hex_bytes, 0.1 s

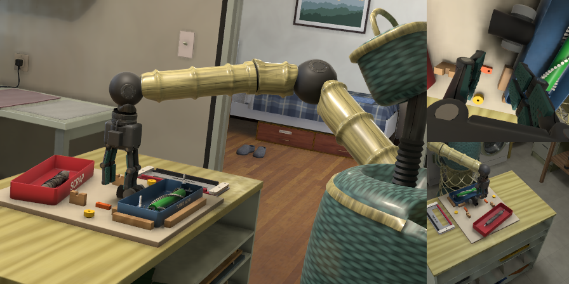R -184 484 1624, 1 100 -1, 93 -1 -36, 49. Camera 575, 3 22 98, 99 -11 0

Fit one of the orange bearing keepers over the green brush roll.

7C179E80A8008008008F5
